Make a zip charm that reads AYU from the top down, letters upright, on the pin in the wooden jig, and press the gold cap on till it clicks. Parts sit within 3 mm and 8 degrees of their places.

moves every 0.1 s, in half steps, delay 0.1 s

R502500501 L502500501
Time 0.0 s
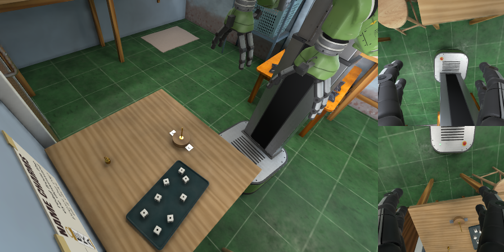C550 R546584409500600500559500419126t518426647i518574647m482574647r482426647e592549464 L586584356500600500442500581126t518574647i518426647m482426647r482574647e651550386

B504500500
B514500500
B527500500
R494502495 L494502495 B539500500
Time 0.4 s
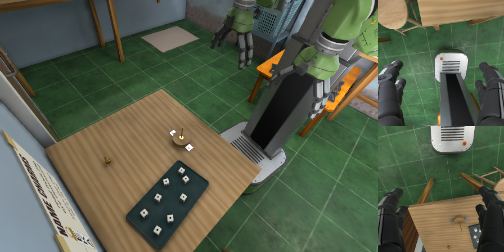C550 R544584408499600500559500419126t518426647i518574647m482574647r482426647e590550463 L584584355499600500442500581126t518574647i518426647m482426647r482574647e650550385

B548500500
B553500500
B552500500
B547500500
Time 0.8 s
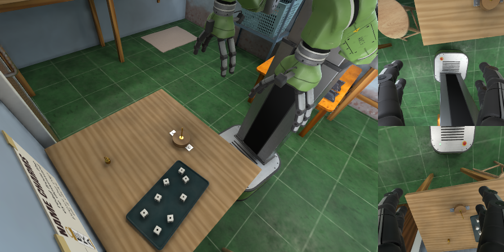C550 R526585395500600500559500419126t518426647i518574647m482574647r482426647e575550452 L566585342500600500442500581126t518574647i518426647m482426647r482574647e634550374

B538500501
B526500501
B512500500
hold
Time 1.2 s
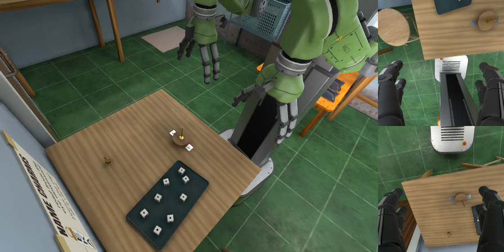C550 R515585386500600500559500419126t518426647i518574647m482574647r482426647e562549443 L555585333500600500441500581126t518574647i518426647m482426647r482574647e622549364

hold
hold
hold
hold
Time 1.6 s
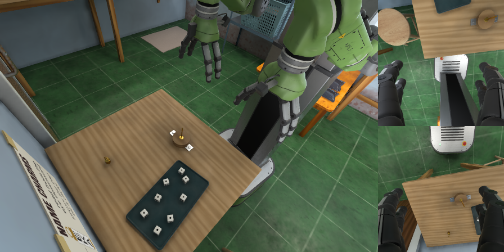C550 R516584388500600500559500419126t518426647i518574647m482574647r482426647e562549442 L556584335500600500442500581126t518574647i518426647m482426647r482574647e621549364

hold
hold
hold
hold
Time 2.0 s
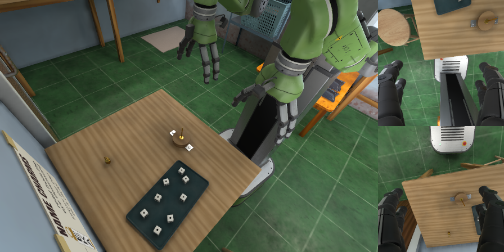C550 R515585387500600500559500419126t518426647i518574647m482574647r482426647e561549442 L555585334500600500441500581126t518574647i518426647m482426647r482574647e621550364

hold
R487500490499502502500t500504500i500496500m500496500r500504500 L492500497502494501500t500495500i500505500m500505500r500495500
R468502475499504504500t500510500i500490500m500490500r500510500 L481502492504486501500t500490500i500510500m500510500r500490500
R449504458498506509500t500512500i500489500m500489500r500511500 L466506489507478501500t500488500i500512500m500512500r500488500
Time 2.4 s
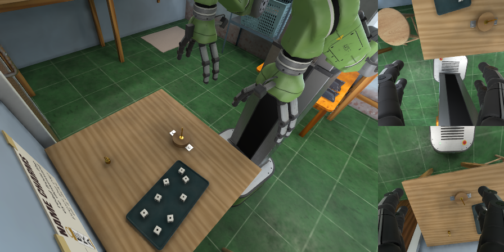C550 R514584386499600500558500418126t518429647i518571647m482571647r482429647e560550441 L554584334499600501439499579125t518571647i518429647m482429647r482571647e620550364

R433506446496508512500t500510500i500489500m500489500r500511500 L457506484509472502500t500490500i500511500m500511500r500489500
R424504438495510514500t500507500i500489500m500489500r500511500e453514446 L451506482510468503500t500493500i500511500m500511500r500489500
R422504437495512514500t500505500i500489500m500489500r500511500e453504446 L451508482510466503500t500495500i500511500m500511500r500489500e474504485
R423502436493512515500t500505500i500489500m500489500r500511500 L449508484510466503500t500495500i500511500m500511500r500489500
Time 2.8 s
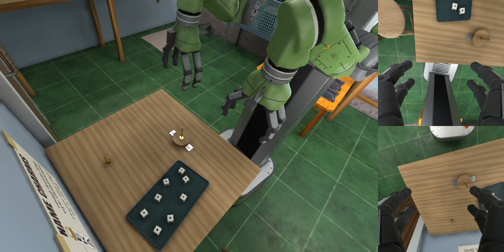C550 R499586374492600498553503415098t518442647i518556647m482556647r482444647e552553431 L545586330498600507424494565098t518558647i518444647m482444647r482556647e612550359

R422502437493510515500t500506500i500489500m500489500r500511500 L449506484510466503500t500494500i500511500m500511500r500489500
R421504436491510515500t500507500i500489500m500489500r500511500 L449504481512466501500t500493500i500511500m500511500r500489500
R419506435491512515500t500508500i500489500m500489500r500511500 L449504481512466501500t500492500i500511500m500511500r500489500
R421504436491512515500t500509500i500489500m500489500r500511500e455496450 L449506481513466500500t500491500i500512500m500512500r500488500e473506482
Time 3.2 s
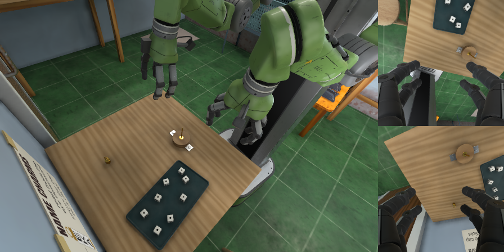C550 R483587360482598495545504411077t518450647i518543647m482543647r482457647e541554419 L534588327495599515411489544077t518550647i518457647m482457647r482543647e602551354

R421502436492510514500t500509500i500488500m500488500r500512500 L449506481513466500500t500491500i500512500m500512500r500488500
R422504437492510514500t500509500i500488500m500488500r500512500 L449504481514466498500t500491500i500512500m500512500r500488500
R422504437491510515500t500510500i500487500m500487500r500513500 L449504481512466497500t500490500i500513500m500513500r500487500
R421504436491510515500t500512499i500488499m500488499r500512499 L449506481512466497500t500488500i500506500m500506500r500494500
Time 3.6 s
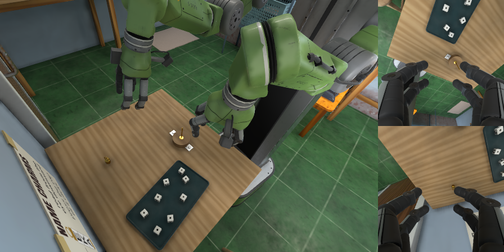C550 R466588346473596493538504408052t518461647i518529647m482529647r482471647e532552408 L523589322492597523403487519051t518539647i518472647m482472647r482528647e592551347

R421504436491510515500t500512499i500494499m500494499r500506499e475486473 L449504478512468497500t500488500i500506500m500506500r500494500e457498467
R425504440491510515500t500512500i500496500m500496500r500504500 L449504478512468497500t500487500
R432504444492510514500t500501500i500496499m500496499r500504499 L450504479512466497500t500496499i500508498m500508498r500492498
R446500458493508509500t500508497i500483494m500483494r500517494 L450504479514466495500t500489496i500519493m500519493r500481493
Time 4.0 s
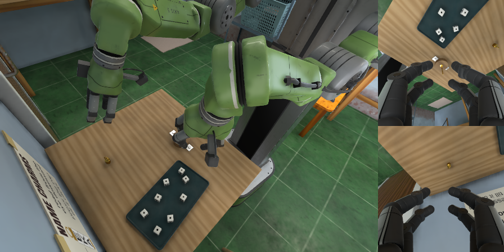C550 R449590333463593490531502405028t518476647i518520647m482520647r482480647e523547398 L511591318489595530401490494028t518523647i518479647m482479647r482521647e583551340

R465502473494504508500t500504500i500499500m500499500r500501500 L450506479514468495500t500496499i500504499m500504499r500496499
R484500488t500503501r500496502 L452504480514470495500t500490498i500509497m500509497r500491497
R497498498t500501502i500508503m500508503r500492503 L456504481512472494500t500502502i500490503m500490503r500510503
L468502485511478496500i500491503m500491503r500509503
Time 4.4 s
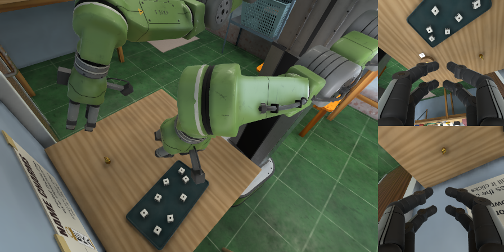C550 R442590327459591489528500404021t518479647i518516646m482516646r482483646e518542393 L501592313486592537404497472009t518515645i518490643m482490643r482510643e574550333

R502498504 L479502491507484498500
L491500495
Lt500501500
hold
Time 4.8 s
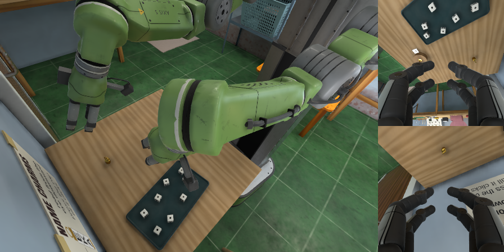C550 R442590327459591488528500404022t518481647i518519647m482519647r482481647e519543393 L496593311484591539407500462023t518519647i518481647m482481647r482520647e570548330

hold
hold
hold
R502498504 L502498504
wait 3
R503500502 L503502502
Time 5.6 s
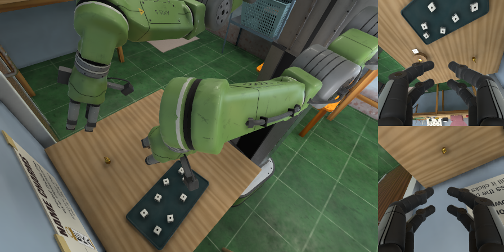C550 R442590328459591488528500404022t518481647i518519647m482519647r482481647e519543393 L496592311484591539407500463024t518520646i518480647m482480647r482520647e570548330

R503510502e497512498 L503512502e497512498
R503526502e497528498 L503526502e497528498
R500542503e495542496 L502542501e495542496
R499550502e495548496 L500550500e497548498
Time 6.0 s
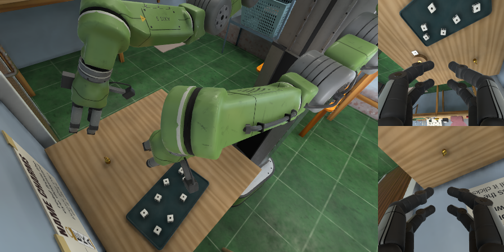C550 R443594328459591488528500404022t518481647i518519647m482519647r482481647e519546393 L497597312484591539407500463024t518520646i518480647m482480647r482520647e570551330

R502560501e497550498 L502560501e497552498
R503556502e498548499 L502556501e498550499
R503548502e498546499 L503548502e497548498
R503544502e497544498 L503542502e497546498
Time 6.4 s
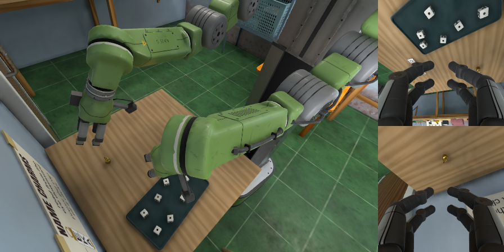C550 R442606327459591488528500404022t518481647i518519647m482519647r482481647e519557393 L496609311484591539407500463024t518520646i518480647m482480647r482520647e570562330

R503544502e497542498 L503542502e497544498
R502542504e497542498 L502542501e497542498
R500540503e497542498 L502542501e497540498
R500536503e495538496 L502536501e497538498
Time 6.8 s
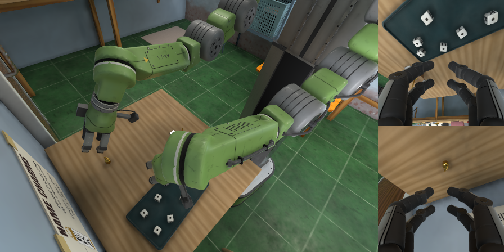C550 R443615328459591488528500404022t518481647i518519647m482519647r482481647e519566393 L496618311484591539407500463024t518520646i518480647m482480647r482520647e570572330

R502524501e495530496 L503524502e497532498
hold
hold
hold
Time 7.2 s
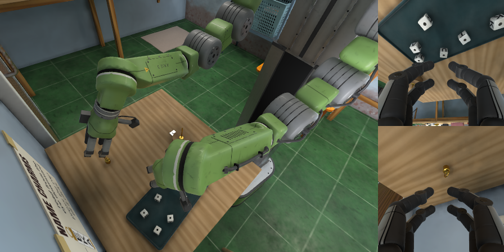C550 R442620327459591488528500404022t518481647i518519647m482519647r482481647e519573393 L496622311484591539407500463024t518520646i518480647m482480647r482520647e570578330

hold
hold
L500500500498494499500
L500500500497486498500
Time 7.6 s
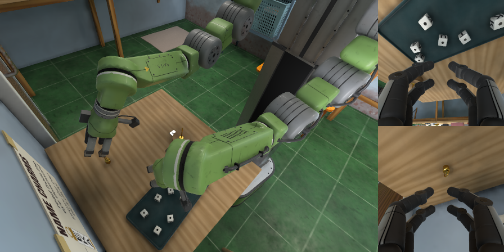C550 R442620328459591488528500404022t518481647i518519647m482519647r482481647e519573393 L497622311484591539407500462024t518520646i518480647m482480647r482520647e570578330

L500500500496478495500
L501500498495472494500
L500500497494468495500
L500500497495466496500
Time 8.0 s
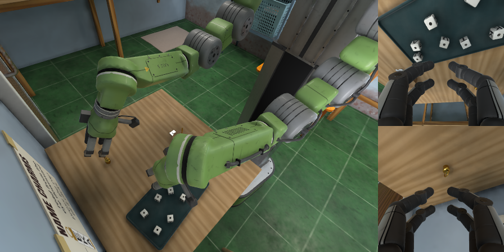C550 R442620328459591488528500404022t518481647i518519647m482519647r482481647e519573393 L496623311481592533415502447024t518520646i518480647m482480647r482520647e571580331

L500500497495466496500
L501500496495466496500
L501500496495466496500
L501500496497466498500
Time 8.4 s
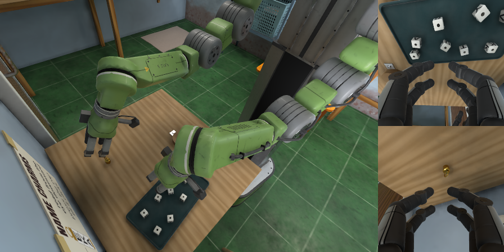C550 R442620328459591488528500404022t518481647i518519647m482519647r482481647e519573393 L496623309476594525431502428024t518520646i518480647m482480647r482520647e573584334

L499500494496466499500
L501500496497466500500
L501498496497466500500
L502500494497466500500
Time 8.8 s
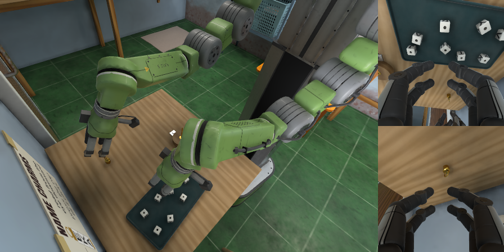C550 R442620328459591488528500404022t518481647i518519647m482519647r482481647e519573393 L495623308472595516451500413024t518520646i518480647m482480647r482520647e575587336

L502500494499466502500
L502500494499466502500
L502498494499466504500
L502498494499466504500
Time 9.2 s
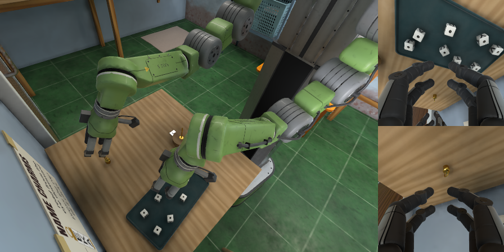C550 R442620328459591488528500404022t518481647i518519647m482519647r482481647e519573393 L495623306468594508474499403024t518520646i518480647m482480647r482520647e578590338

L504500495499466504500
L504498495499466504500
L505498494499466507500
L505498494501466508500
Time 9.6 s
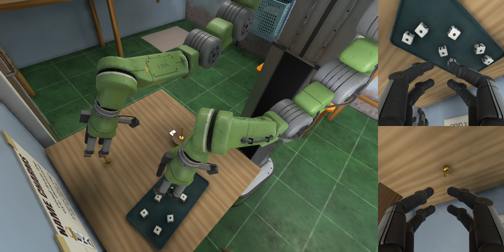C550 R442620328459591488528500404022t518481647i518519647m482519647r482481647e519573393 L495623304464593499498498400024t518520646i518480647m482480647r482520647e580593340

L505500494501468508500
L504500495501470506500
L504500495501476506500
L502496497501484506500
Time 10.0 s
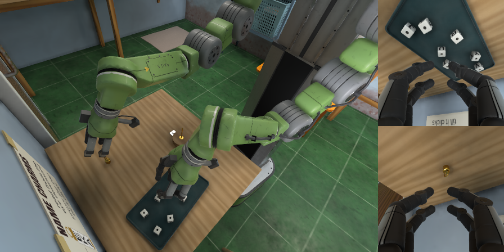C550 R442620328459591488528500404022t518481647i518519647m482519647r482481647e519573393 L496623302460591491521499402024t518520646i518480647m482480647r482520647e583596343

hold
L502498501500498500500
hold
hold
L502514504
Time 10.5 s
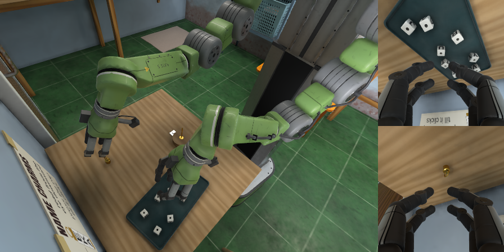C550 R442620328459591488528500404022t518481647i518519647m482519647r482481647e519573393 L496623302459591489526500404024t518520646i518480647m482480647r482520647e584596343

L502528504
L503534502
L502528501
L502524501
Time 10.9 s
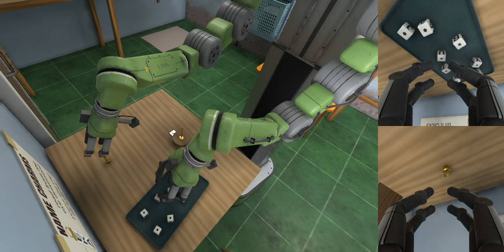C550 R442620328459591488528500404022t518481647i518519647m482519647r482481647e519573393 L496628302460591489526500403024t518520646i518480647m482480647r482520647e585598344

L503520502
L502510501
hold
hold
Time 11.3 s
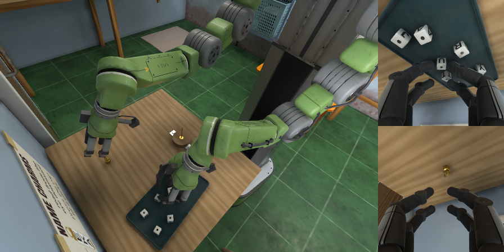C550 R442620328459591488528500404022t518481647i518519647m482519647r482481647e519573393 L496632302460591489526500403024t518520646i518480647m482480647r482520647e586599345

hold
Lt500495500i500505500m500505500r500495500
hold
Lt500495500i500505500m500505500r500494500
Lt500495500i500506500m500506500r500494500
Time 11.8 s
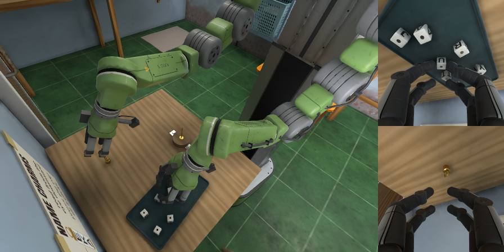C550 R442620328459591488528500404022t518481647i518519647m482519647r482481647e519573393 L496632302459591489526500403015t518516646i518484647m482484647r482516647e586599345

Lt500495498i500508497m500507497r500493497
Lt500486493i500522489m500520490r500480490
Lt500478488i500533480m500529482r500471482
Lt500478488
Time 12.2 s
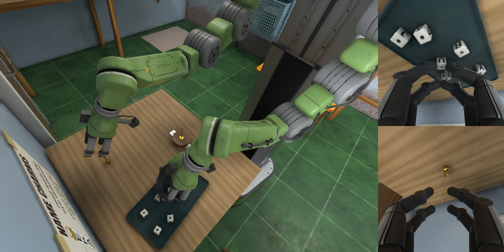C550 R442620328459591488528500404022t518481647i518519647m482519647r482481647e519573393 L496632302459591489526500403010t518513646i518487646m482494643r482505643e586599345

L502490501t500476487i500534480m500525484r500475484
L502474501i500534479m500525484r500475484
L502448504500496500500m500526484
L502424504500488500500
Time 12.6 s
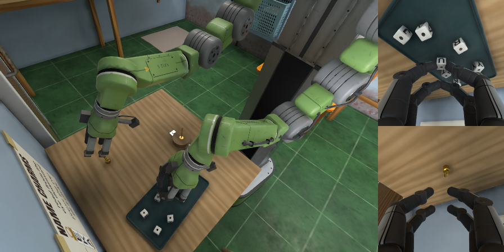C550 R442620328459591488528500404022t518481647i518519647m482519647r482481647e519573393 L496629302459591489526500404009t518513646i518487646m482495642r482505642e586598344

L502414517501482498500
L506414538501478498500
L511430561500476497500
L513452584500474497500
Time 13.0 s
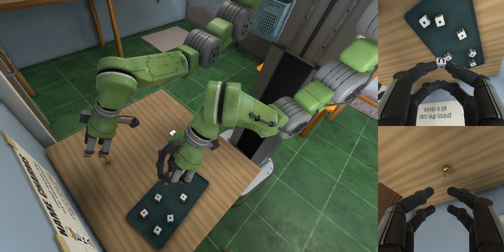C550 R442620328459591488528500404022t518481647i518519647m482519647r482481647e519573393 L497612307461591484539500408009t518513646i518487646m482495642r482505642e582594345

L515474598501474498500
L514486602500474500500
L516492603500476500500
L516494603500476500500
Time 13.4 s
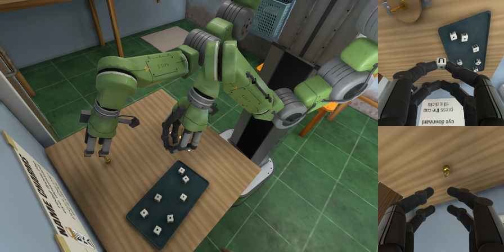C550 R442620328459591488528500404022t518481647i518519647m482519647r482481647e519573393 L500607326465591477555500417009t518513646i518487646m482495642r482505642e583594354

L516498596500476500500
L515506585500478500500
L510508556500486500500
L504506524
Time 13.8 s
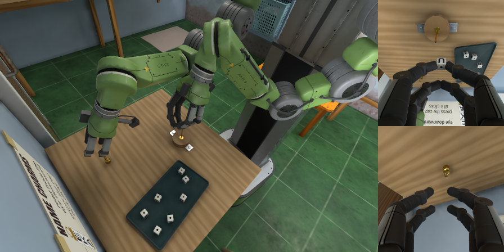C550 R442620328459591488528500404022t518481647i518519647m482519647r482481647e519573393 L503607345469591471568500427009t518513646i518487646m482495642r482505642e585595363

hold
hold
L503498500
R497494508
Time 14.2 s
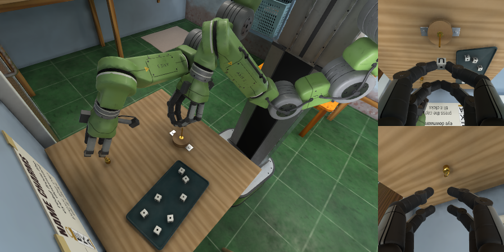C550 R442620328459591488528500404022t518481647i518519647m482519647r482481647e518573393 L503607346469591471569500427009t518513646i518487646m482495642r482505642e585595364

R488486516
R472476529 L503502502
R461464541 L502506504
R452458549 L502510507500498500500
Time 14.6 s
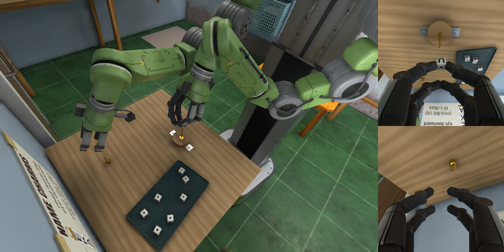C550 R438617332459591488528500404022t518481647i518519647m482519647r482481647e517572394 L503608346469591471569500427009t518513646i518487646m482495642r482505642e585595364

R451458550 L504512508
R457462542 L505512509500498500500
R470472532 L505510506500498500500
R482484519 L504506505
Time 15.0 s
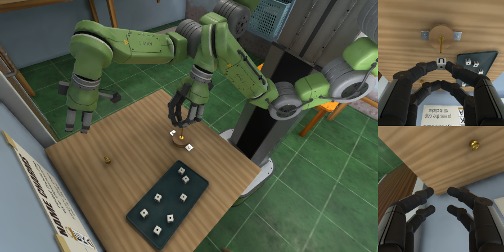C550 R428609341459590488528500404022t518481647i518519647m482519647r482481647e511569398 L503611348470591471570500428009t518513646i518487646m482495642r482505642e586596365

hold
R502496501500502500500
hold
R503496500500500500500 L503498500
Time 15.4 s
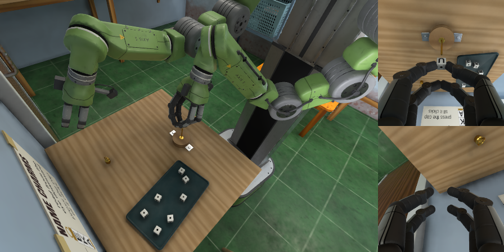C550 R427608342459591488528500404022t518481647i518519647m482519647r482481647e510568399 L503611348470591471570500428009t518513646i518487646m482495642r482505642e587597365

hold
R502498501
L503498500
hold
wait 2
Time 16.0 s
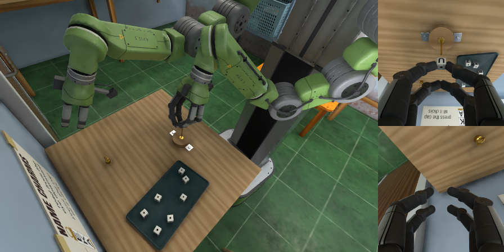C550 R426608342460591488528500404022t518481647i518519647m482519647r482481647e510567399 L504611348470591471570500428009t518513646i518487646m482495642r482505642e587597365

L503500500
L503504500
L502506501
L502506501
L503508502
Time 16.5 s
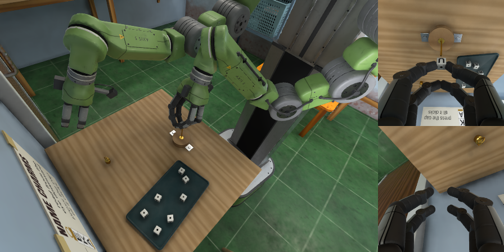C550 R427608342460591488528500404022t518481647i518519647m482519647r482481647e510567399 L504612348470591471570500428009t518513646i518487646m482495642r482505642e587597365

L504510501
L502510501
L502510501
L502510501
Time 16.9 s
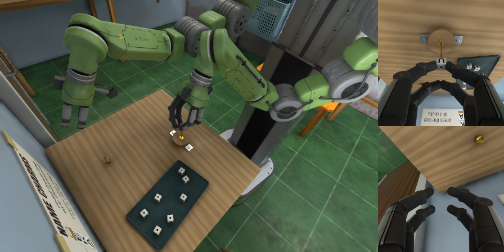C550 R427608342460591488528500404022t518481647i518519647m482519647r482481647e510567399 L504614348470591471570500429009t518513646i518487646m482495642r482505642e588598365

L503510500
L503510500
L503510500
L503510500
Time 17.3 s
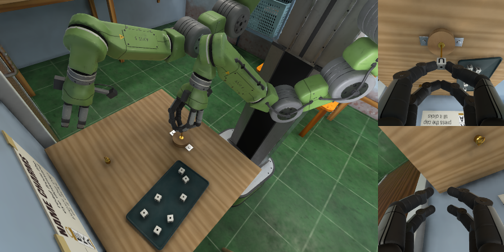C550 R426608342460591488528500404022t518481647i518519647m482519647r482481647e510567399 L504617348470591471570500429009t518513646i518487646m482495642r482505642e589599365

L502510501
L502510501
L502510501
L503510500
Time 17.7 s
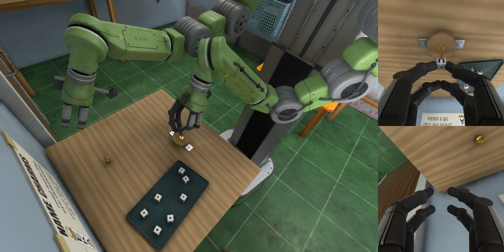C550 R427608342460591488528500404022t518481647i518519647m482519647r482481647e510567399 L504619348470591471570500428009t518513646i518487646m482495642r482505642e589600365

L503510500
L503510500
L502512501
L502510501
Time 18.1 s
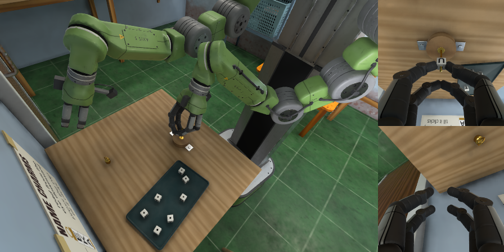C550 R427608342460591488528500404022t518481647i518519647m482519647r482481647e510567399 L504622348470591471570500428009t518513646i518487646m482495642r482505642e590601365

L503510500
L503510500
L503512500
L502510501
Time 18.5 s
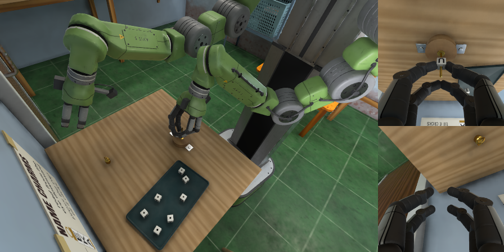C550 R426608342460591488528500404022t518481647i518519647m482519647r482481647e510567399 L504624348470591471570500428009t518513646i518487646m482495642r482505642e591602365

L502510501
L502510501
L503510500
L503510500
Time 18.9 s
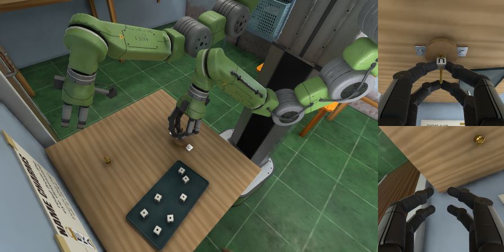C550 R426608342460591488528500404022t518481647i518519647m482519647r482481647e510567399 L504627348470591471570500428009t518513646i518487646m482495642r482505642e592603365

L503510500
L502508501
hold
hold
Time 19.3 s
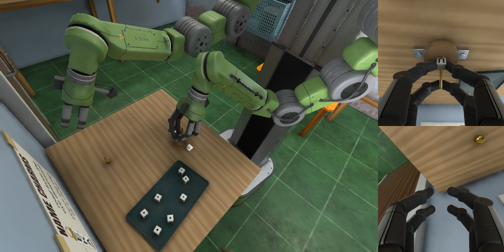C550 R427608342460591488528500404022t518481647i518519647m482519647r482481647e510567399 L504629348470591471570500428009t518513646i518487646m482495642r482505642e593604365

hold
L503500500t500487494i500519492m500514493r500486493
Lt499500500i500501500m500501500r500499500
Lt500501500i500499500m500499500r500501500
Lt500501500i500499500m500499500r500501500
Lt501501499i500499499m500499499r500501499
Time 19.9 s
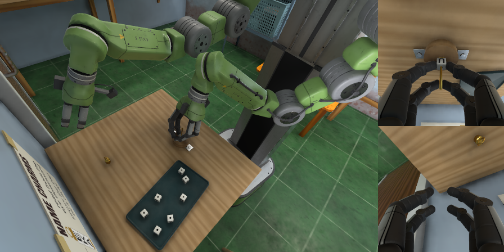C550 R427608342460591488528500404022t518481647i518519647m482519647r482481647e510567399 L504629348470591471570500428013t518515646i518485646m482493643r482507643e593604365

Lt500502500i500498500m500498500r500502500
Lt500504500i500497500m500497500r500503500
Lt500503500
Li500497500m500493501r500507501
